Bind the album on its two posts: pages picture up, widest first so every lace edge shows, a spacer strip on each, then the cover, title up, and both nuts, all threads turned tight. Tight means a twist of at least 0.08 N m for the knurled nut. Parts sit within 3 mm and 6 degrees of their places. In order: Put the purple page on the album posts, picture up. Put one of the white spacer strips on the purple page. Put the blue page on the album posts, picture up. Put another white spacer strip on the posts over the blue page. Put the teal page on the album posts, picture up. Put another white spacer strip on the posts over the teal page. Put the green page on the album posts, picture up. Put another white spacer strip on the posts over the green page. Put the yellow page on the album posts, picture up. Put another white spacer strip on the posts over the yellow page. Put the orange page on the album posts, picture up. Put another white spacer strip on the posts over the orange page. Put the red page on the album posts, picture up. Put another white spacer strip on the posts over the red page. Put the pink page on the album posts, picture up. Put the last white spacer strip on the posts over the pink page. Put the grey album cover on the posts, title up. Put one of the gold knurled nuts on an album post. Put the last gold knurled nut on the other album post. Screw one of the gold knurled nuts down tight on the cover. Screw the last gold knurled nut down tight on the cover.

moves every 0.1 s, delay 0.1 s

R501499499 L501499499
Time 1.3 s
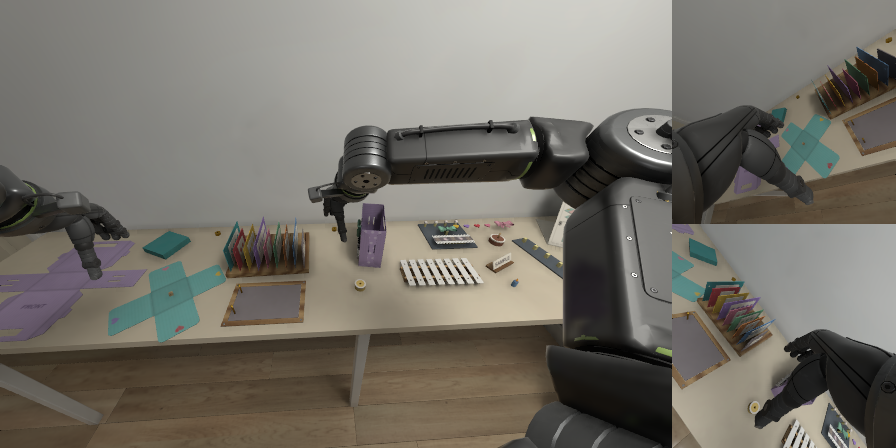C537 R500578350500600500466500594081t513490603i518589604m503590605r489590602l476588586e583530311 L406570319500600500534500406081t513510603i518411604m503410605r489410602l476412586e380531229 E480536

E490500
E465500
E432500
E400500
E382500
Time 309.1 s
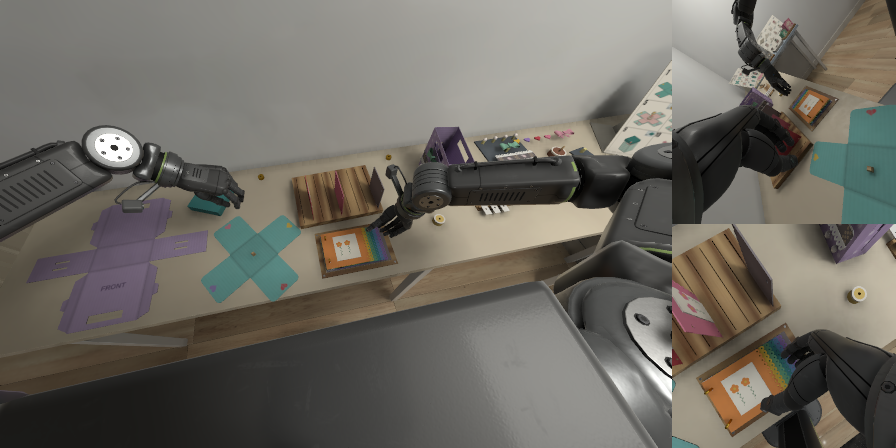C561 R527635320432569477555569547059t513504605i518575605m503576606r490576603l477577591e610562294 L441610321512598513401512496011t512472605i520449606m505449605r492466555l482467550e377562254 E488560

R505492508508477503500
R505491507508477503500l500501500
R505491507509477503500
R505492508510477503500e504492496
R505492508510477503500e503495496
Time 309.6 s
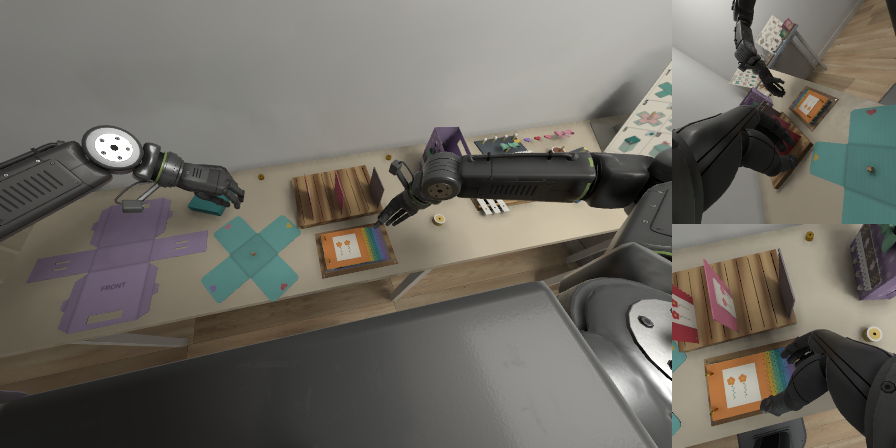C561 R529632323439570463532564570060t513503605i518575605m503576606r490576603l477577591e613561291 L441610321512598513401512496011t512472605i520449606m505449605r492466555l482467550e377561254 E488560

R505492508510477503500e503496496
R504492507510477503500e502497497
R504492507511478503500
R504491507511478503500
R504491507511478503500
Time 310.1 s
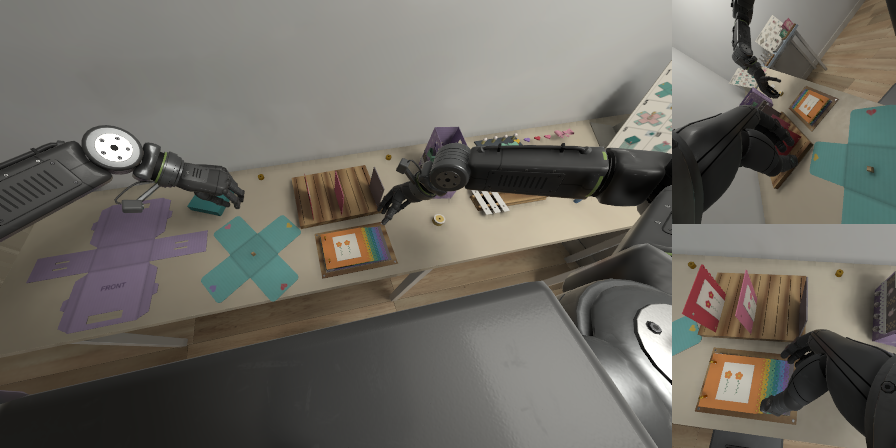C561 R531629326449574455504554584060t513503605i518575605m503576606r490576603l477577591e614559289 L441610321512598513401512496011t512472605i520449606m505449605r492466555l482467550e376561254 E488560

R504492507511478503500
R504492506512478503500
R504492507512478502500
R504491506513478502500
R504492506513478502500
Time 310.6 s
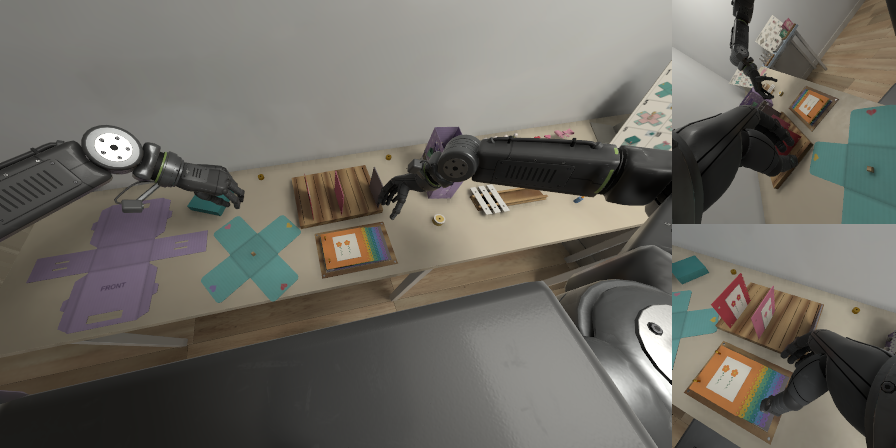C561 R533625330461580454474539588060t513503605i518575605m503576606r490576603l477577591e615558287 L441610321512598513401512496011t512472605i520449606m505449605r492466555l482467550e376561254 E488560

R504492506513479502500
R504492506513479502500
R504492506513479502500
R504492506513479502500
R503492506513479501500
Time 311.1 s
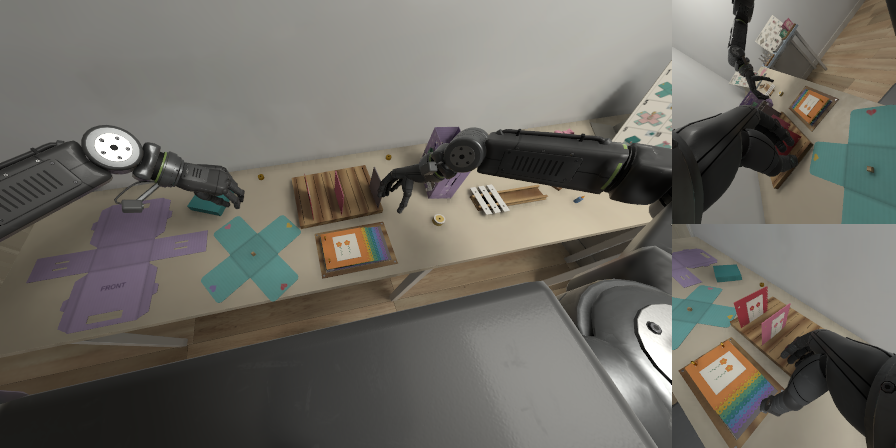C561 R535623333472587459447522582060t513503605i518575605m503576606r490576603l477577591e616558286 L441610321512598513401512496011t512472605i520449606m505449605r492466555l482467550e376561254 E488560

R503492506514479501500
R503492505514479500500
R504492505514479500500
R504492505514479500500
R504493505514479500500
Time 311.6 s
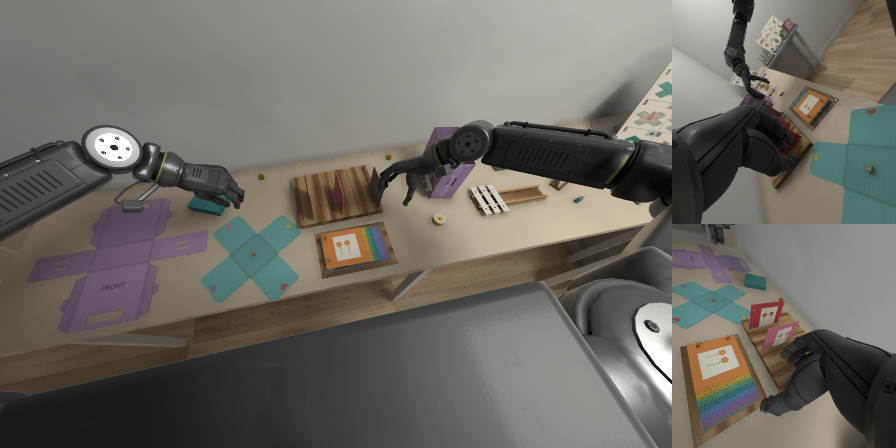C561 R537620336483594470424507565060t513503605i518575605m503576606r490576603l477577591e616558286 L441610321512598513401512496011t512472605i520449606m505449605r492466555l482467550e376561254 E488560

R503493505514479500500
R503493505514479499500
R503492505514479499500e499496503
R504492505514480499500
R504492505514480499500
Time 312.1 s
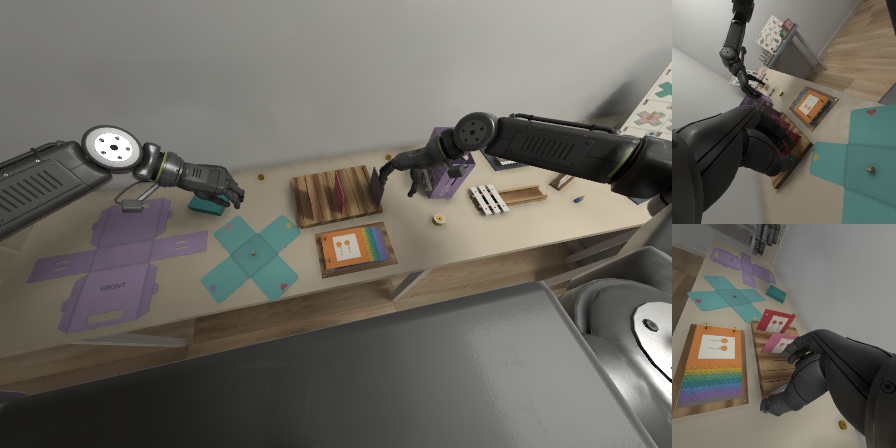C561 R539617339490598485408497540060t513503605i518575605m503576606r490576603l477577591e616558286 L441610321512598513401512496011t512472605i520449606m505449605r492466555l482467550e376561254 E488560

R504493504514480498500
R504493504514479498500
R504493504514479497500
R504493504514479497500
R504493505514480497500
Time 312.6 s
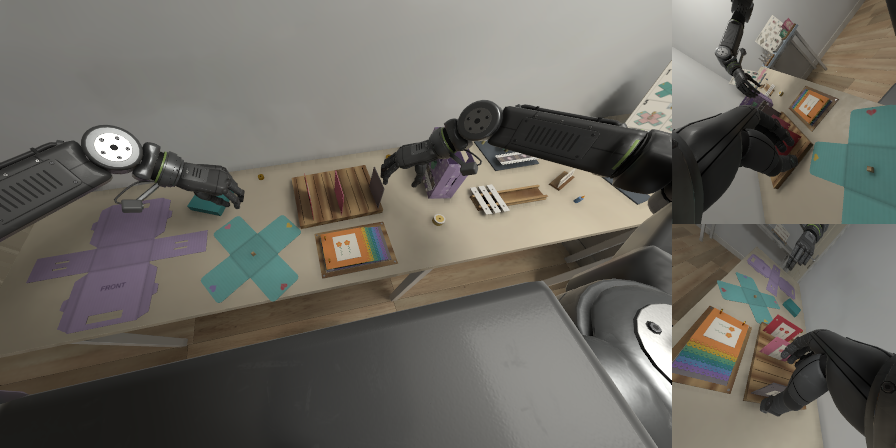C561 R541614342495600503401494511060t513503605i518575605m503576606r490576603l477577591e616557287 L441609321512598513401512496011t512472605i520449606m505449605r492466555l482467550e376561254 E488560

R504494504513481497500
R504494503511483497500
R503495502509486498500
R502496502507489498500
hold
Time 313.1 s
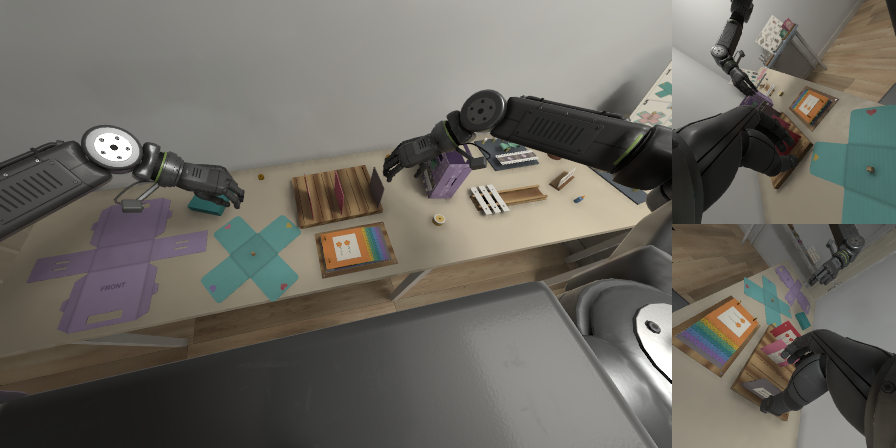C561 R542612344496598518401498485060t513503605i518575605m503576606r490576603l477577591e615557288 L441610321512598513401512496011t512472605i520449606m505449605r492466555l482467550e376561254 E488560

hold
hold
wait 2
Rt500499500i499503500m500495499r500499499
Rt500495500i498507500m500481492r500486497l501494502
Rt500490499i496511499m501468477r501466483l504472499
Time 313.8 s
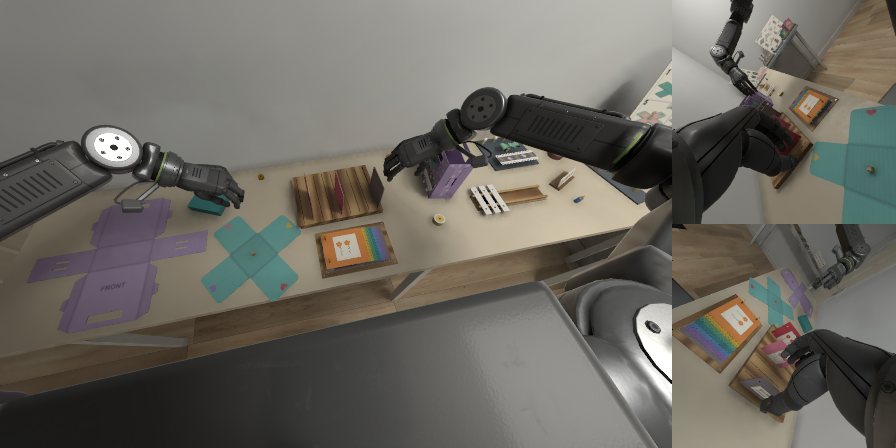C561 R543612344496598520402500481060t513502605i517577605m503573605r490575602l477577591e615557288 L441610321512598513401512496011t512472605i520449606m505449605r492466555l482467550e376561254 E488560

Rt500488498i496511498m502468466r502461463l506456481
Rm501480466r502474459l504464463
Rm500492480r501491472l501483461
Rm501498494r501499490l500498478
Rm500499497r500500498
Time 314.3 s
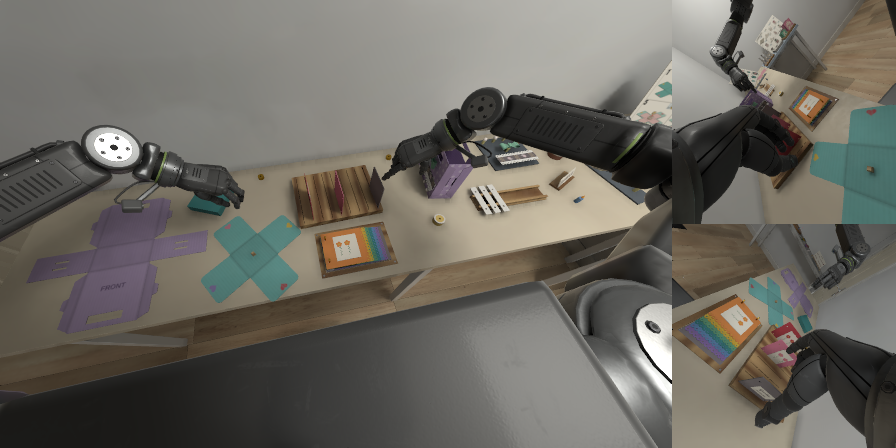C561 R542612344496598520402500481060t512490603i513589604m505537565r492534559l482532556e615557288 L441610321512598513401512496011t512472605i520449606m505449605r492466555l482467550e376561254 E488560

Rr500500497l501501497
Rm500500497 B500499500
Rr500500498l500500499 B500493500
Rr500500499l500500499 B500484500
B500474500
B500465500
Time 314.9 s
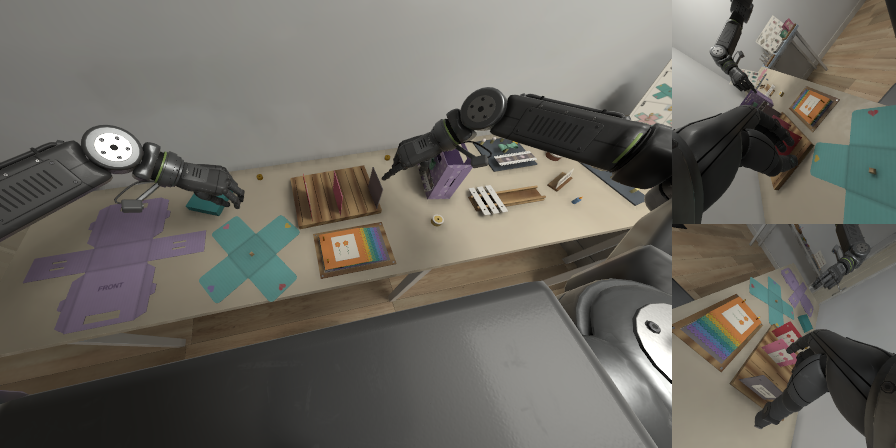C561 R543611344496598520402500481061t512490603i513589604m505537562r492534556l482532551e617557288 L441610322512598513401513496011t512472605i520449606m505449605r492466555l482467550e378561254 E488560

B500457501
B500450501
B500444500
B500440500
B501436501
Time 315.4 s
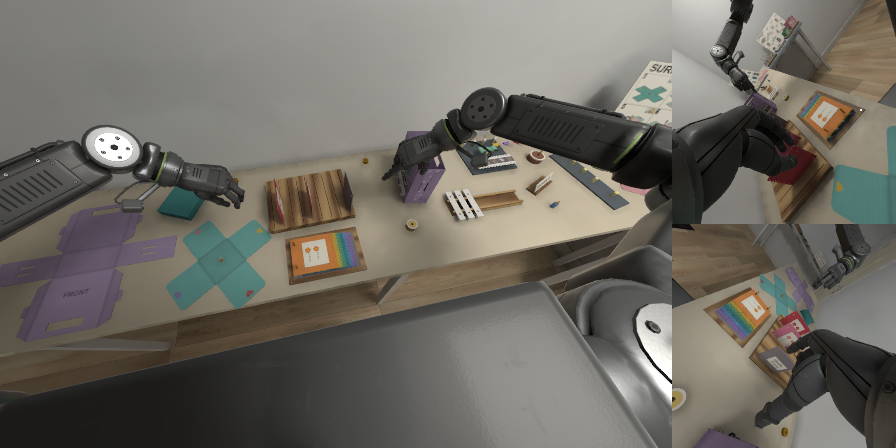C561 R543612344496598520402500481061t512489603i513589604m505537562r492534556l482533550e616557288 L441610321512598513401512496011t512472605i520449606m505449605r492466555l482467550e377561254 E488560

B501434501
B500433501
B500434500
B500436500
B500440500
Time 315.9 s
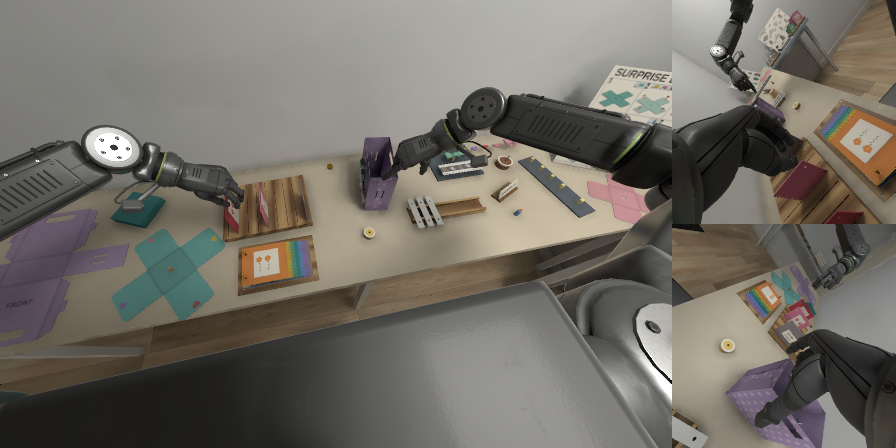C561 R542612344496598520402500481061t512489603i513589604m505537562r492534556l482533550e615557288 L441610321512599513401512496011t512472605i520449606m505449605r492466555l482467550e376561253 E488560

B500445501
B500451501
B500458500
B500466500
B500475500
